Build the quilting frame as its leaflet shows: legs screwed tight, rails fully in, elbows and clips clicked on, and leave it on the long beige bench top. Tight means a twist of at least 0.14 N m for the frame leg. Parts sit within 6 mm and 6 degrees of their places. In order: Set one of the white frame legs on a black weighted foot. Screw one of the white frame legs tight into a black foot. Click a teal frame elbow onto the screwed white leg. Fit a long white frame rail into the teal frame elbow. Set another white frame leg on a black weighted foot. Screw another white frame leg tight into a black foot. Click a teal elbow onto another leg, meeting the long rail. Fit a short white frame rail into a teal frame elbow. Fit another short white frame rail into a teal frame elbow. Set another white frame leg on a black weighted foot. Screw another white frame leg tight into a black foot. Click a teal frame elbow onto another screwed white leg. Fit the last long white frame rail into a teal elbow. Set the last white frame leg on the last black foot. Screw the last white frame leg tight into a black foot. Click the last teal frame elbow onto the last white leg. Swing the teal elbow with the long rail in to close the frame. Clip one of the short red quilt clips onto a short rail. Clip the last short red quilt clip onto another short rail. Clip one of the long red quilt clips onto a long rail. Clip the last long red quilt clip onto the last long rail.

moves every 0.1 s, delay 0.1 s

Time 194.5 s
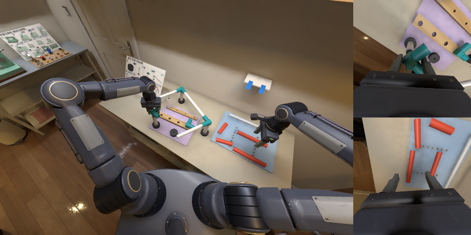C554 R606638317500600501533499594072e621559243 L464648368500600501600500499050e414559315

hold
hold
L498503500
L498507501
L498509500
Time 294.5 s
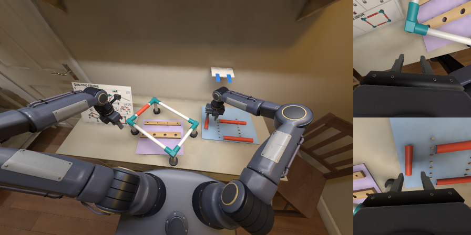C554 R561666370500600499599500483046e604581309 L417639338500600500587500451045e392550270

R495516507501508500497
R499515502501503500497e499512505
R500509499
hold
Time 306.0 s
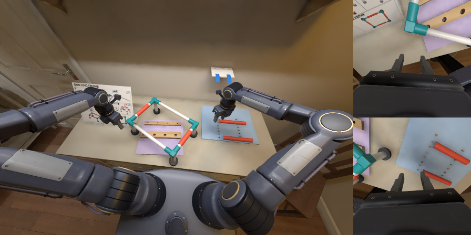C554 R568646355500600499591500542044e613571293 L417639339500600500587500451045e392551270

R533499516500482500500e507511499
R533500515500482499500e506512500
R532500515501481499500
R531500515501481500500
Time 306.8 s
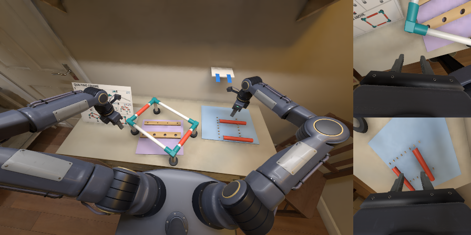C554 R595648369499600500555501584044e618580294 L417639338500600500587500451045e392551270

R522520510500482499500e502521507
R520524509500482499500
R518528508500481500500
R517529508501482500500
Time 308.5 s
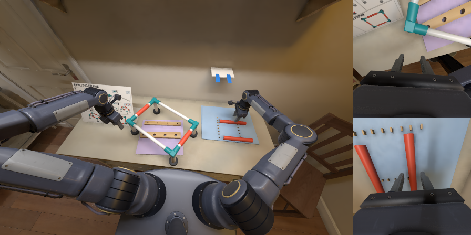C554 R609676376500600500511500599044e618601300 L417640338500600500587500451045e392551270

R499523499
R500521499
R500516499
R500509499
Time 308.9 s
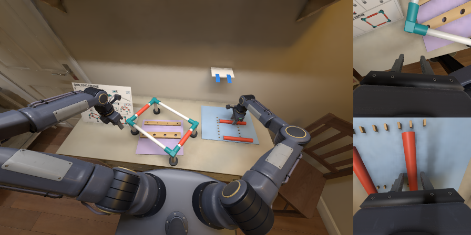C554 R609685376500600500511500599044e618605301 L417640338500600500587500451045e392551270

hold
hold
R500499499500500500460
R500499499500500500460
R500499499500500500460
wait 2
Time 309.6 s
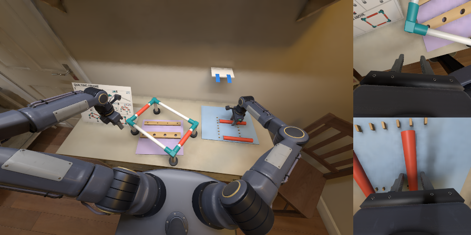C554 R609687376500600500511500599044e618607301 L417640338500600500587500451045e392551270

R500499499500500500468
hold
hold
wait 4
R500490499
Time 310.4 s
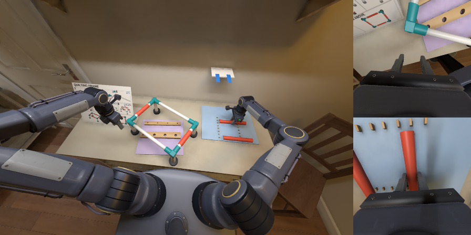C554 R609687376500600500511500599027e618607301 L417640338500600500587500451045e392551270

R499480499
R494474499500501500500e501489497
R486473499500502500500
R471477500500504500500
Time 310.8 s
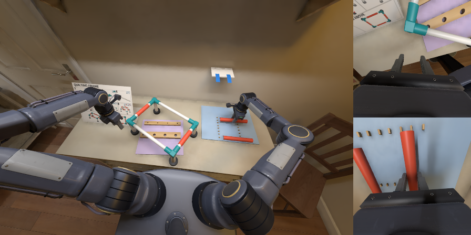C554 R607679376500600500512500599027e618603300 L417639338500600500587500451045e392550270

R457481501500506500500
R450485500500507500500e489490510
R448484500500507500500e487492512
R447484500500507501500e484492515
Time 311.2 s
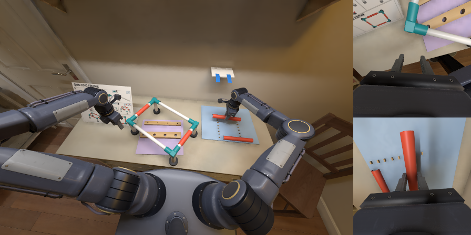C554 R589671376500600500521500598027e615597303 L417639338500600500587500451045e392551270

R446484500500507501500e481492517
R447484499500507500500e479491517
R447484499500507500500e476490518
R448484500500507500500e475491517
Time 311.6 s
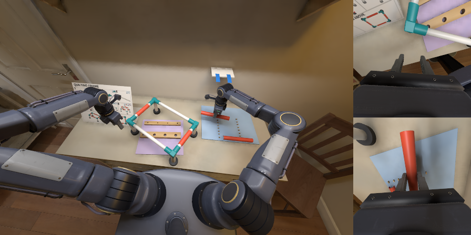C554 R566664377500600500531500595027e608593310 L417639338500600500587500451045e392551270

R448484500500507501500e473494518
R448484500500507501500e471495518
R449484500500507500500e468495518
R448484500500507500500e465494517
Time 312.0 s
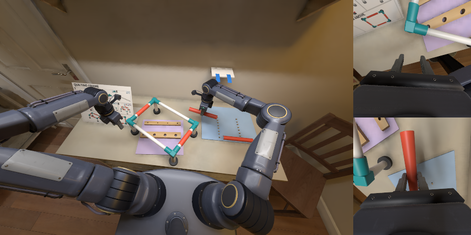C554 R544658377500600500541500591027e596590317 L417640338500600500587500451045e392551270

R447484499500507500500e463495516
R448484499500507500500e462497514
R449484500500507501500
R449484500500507501500
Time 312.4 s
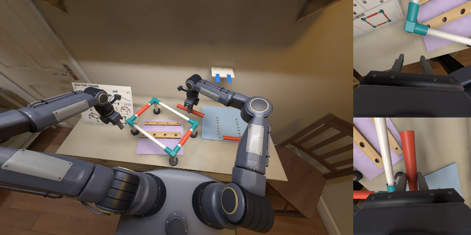C554 R521651377500600500550500586027e581587324 L417639338500600500587500451045e393550270

R450485499500506500500
R454486499501506500500e459499507
R462490499501505500500
R478500500
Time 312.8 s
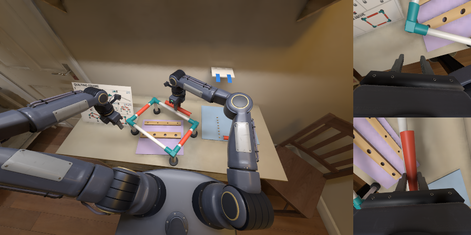C554 R500645377500600500558500581027e563585327 L418640338500600500587500451045e393551270

R491508499500501500500
R499508499
hold
hold
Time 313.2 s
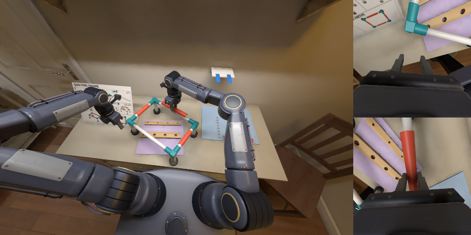C554 R496648378500600500560500580027e557587328 L418640338500600500587500451045e393551270

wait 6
R501504500500501501500
R500509501
R500511500
R500510499
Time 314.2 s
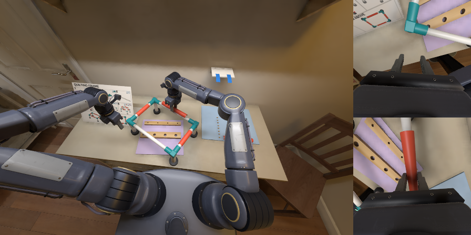C554 R496650378499600499561501580027e557588329 L418640338500600500587500451045e393551270

R501509499
R501508499
R501506499
R501505499
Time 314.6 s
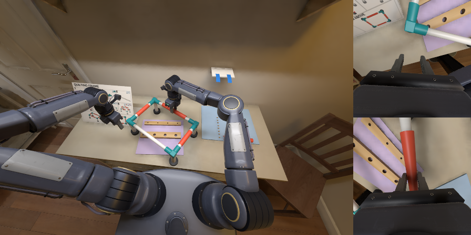C554 R496654378499600499561501580027e557590329 L418640338500600500587500451045e393551270

R501504499
hold
hold
R502502498
R502500498
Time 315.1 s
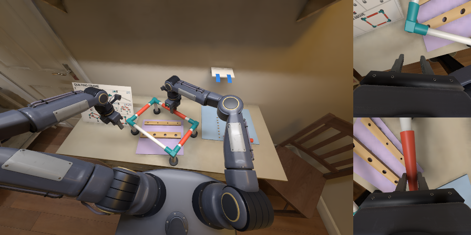C554 R495655378499600500560501580027e557590329 L418640339500600500587500451045e393551271

R502498499
R502497499
R502496499
hold
hold
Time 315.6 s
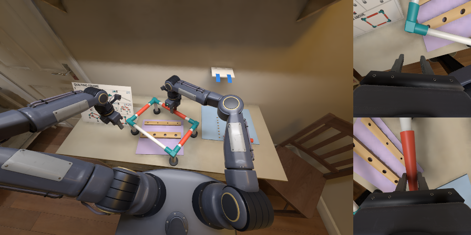C554 R496654378499600499560501580027e557590329 L418639338500600500587500451045e393550270

R501498499
R501499499501500500517
hold
hold
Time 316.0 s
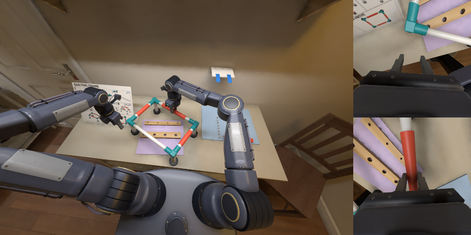C554 R496655378499600500560500580027e557590329 L418639338500600500587500451045e393550270

hold
hold
R501500498
R501499498
R501490499e499499500
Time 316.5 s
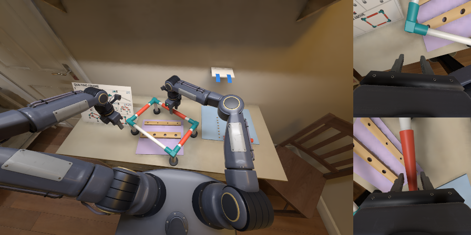C554 R496654378499600500560500580044e557590329 L418640338500600500587500451045e393551270

R502481498e501496499
R511479495500499500500
R523482491500498500500
R538489487500496500500
